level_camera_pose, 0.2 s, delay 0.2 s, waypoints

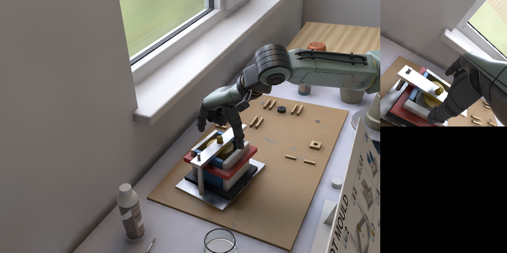R 37 570 823, -2 100 5, -77 -5 63, 71, tips 19 -4 149, 19 120 150, 8 52 89, -13 48 79. Camera 1478, -4 55 84, 100 7 0
R509643456498600505423495563071t500500500i500500500m500500500r500500500

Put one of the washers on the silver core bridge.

R509643456498600505423495563083t500491498i500505499m500501500
